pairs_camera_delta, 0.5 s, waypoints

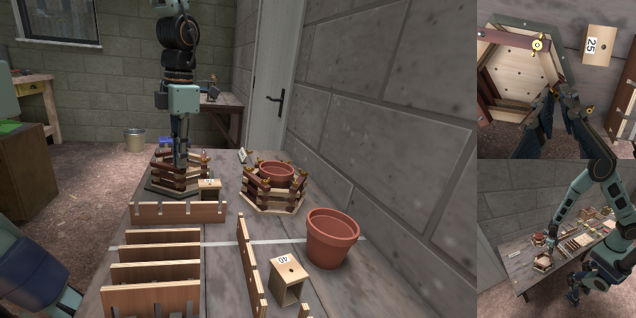R -146 1 586, -8 92 38, 56 36 -74, 11. Base. Camera 334, 8 -92 -38

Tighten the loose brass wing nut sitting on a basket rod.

position x=+1 y=+1 z=-1 rotation rx=-5.0 ry=+54.9 rz=+22.7 grip=-4 | base forward=+0 left=+0 turn_left=+0.0
